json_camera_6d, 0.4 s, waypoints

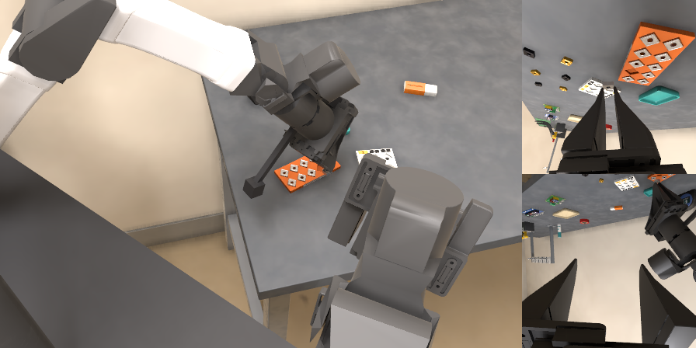R 148 60 624, 35 -38 86, -89 -41 18, 75. L 105 -14 928, 51 28 81, -67 -45 58, 11. Camera 779, 0 -61 -79
{"right": {"position": [0.148, 0.060, 0.624], "rotation": [-0.287, 0.827, 0.483, -0.893, -0.414, 0.178], "gripper": 0.075}, "left": {"position": [0.105, -0.014, 0.928], "rotation": [-0.531, 0.846, 0.043, -0.673, -0.453, 0.585], "gripper": 0.011}}

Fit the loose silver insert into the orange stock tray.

{"right": {"position": [0.148, 0.060, 0.624], "rotation": [-0.287, 0.827, 0.483, -0.893, -0.414, 0.178], "gripper": 0.075}, "left": {"position": [0.112, -0.029, 0.936], "rotation": [-0.270, 0.953, -0.139, -0.884, -0.188, 0.428], "gripper": 0.007}}
